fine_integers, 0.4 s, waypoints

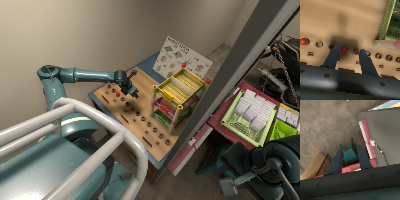R 359 -162 471, 0 0 -100, 0 100 0, 32. L 411 414 179, 36 4 -93, 15 -99 2, 44. Base. Camera 140 -69 897, 37 44 -82, 81 -59 5
35904,-16176,47123,3,-31372,-13,3165,41139,41361,17877,-30689,-2331,-5706,4446,0,0,0

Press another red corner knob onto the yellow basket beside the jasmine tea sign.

35903,-16177,47114,5,-31372,-7,3166,39799,41660,8132,-30790,-2380,-5536,4446,10,-2,-2
